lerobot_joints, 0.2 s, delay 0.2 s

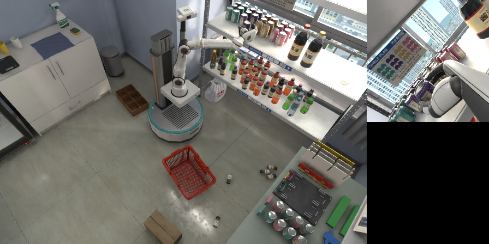R joints -41 2 85 63 73 -17, 301 569 1201, -75 65 -9, 66 75 -1, 59, tips 21 26 177, 33 106 178, 8 106 178, -15 61 79, -31 60 72. Torso joints 202. Base. Camera 1283 -1087 2333, -43 40 -81, 68 73 1
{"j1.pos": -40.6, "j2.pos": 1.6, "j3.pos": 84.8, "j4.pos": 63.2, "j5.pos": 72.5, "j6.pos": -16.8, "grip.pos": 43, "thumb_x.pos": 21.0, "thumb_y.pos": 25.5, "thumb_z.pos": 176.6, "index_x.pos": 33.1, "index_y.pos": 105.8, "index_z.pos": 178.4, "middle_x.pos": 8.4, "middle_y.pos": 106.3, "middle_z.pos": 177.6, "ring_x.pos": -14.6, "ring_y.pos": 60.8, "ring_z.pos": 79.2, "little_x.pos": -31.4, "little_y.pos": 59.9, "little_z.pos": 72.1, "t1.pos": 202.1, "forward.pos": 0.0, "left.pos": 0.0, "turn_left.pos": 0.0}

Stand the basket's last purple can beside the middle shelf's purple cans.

{"j1.pos": -41.7, "j2.pos": 2.1, "j3.pos": 85.1, "j4.pos": 64.3, "j5.pos": 70.2, "j6.pos": -16.4, "grip.pos": 33, "thumb_x.pos": 24.5, "thumb_y.pos": 57.7, "thumb_z.pos": 169.6, "index_x.pos": 31.7, "index_y.pos": 88.3, "index_z.pos": 175.3, "middle_x.pos": 8.6, "middle_y.pos": 90.1, "middle_z.pos": 172.9, "ring_x.pos": -14.1, "ring_y.pos": 60.6, "ring_z.pos": 79.4, "little_x.pos": -30.8, "little_y.pos": 59.9, "little_z.pos": 72.2, "t1.pos": 202.3, "forward.pos": -0.1, "left.pos": -0.1, "turn_left.pos": 0.0}
